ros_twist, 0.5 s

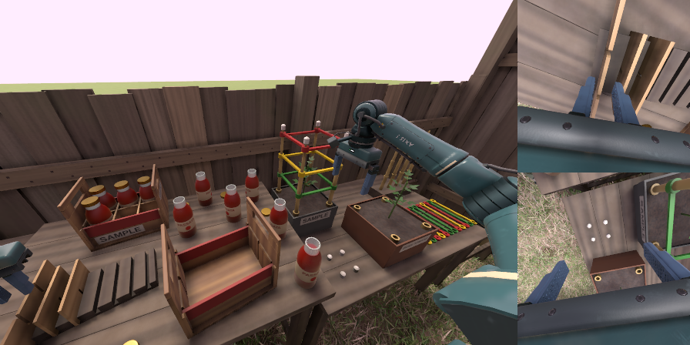R 460 -459 264, -1 0 -100, 100 1 -1, 110. L 495 433 125, -1 0 -100, 19 -98 0, 26. Base. Camera 115 -30 564, 82 -29 -50, -33 -94 0

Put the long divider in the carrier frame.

right_twist: {linear: {x: 0.000, y: 0.000, z: 0.000}, angular: {x: 0.00, y: 0.00, z: 0.00}}
right_gripper: {position: 0.110}
left_twist: {linear: {x: 0.000, y: 0.000, z: -0.076}, angular: {x: 0.01, y: -0.02, z: 0.00}}
left_gripper: {position: 0.026}
cmd_vel: {linear: {x: 0.000, y: 0.000}, angular: {z: 0.000}}
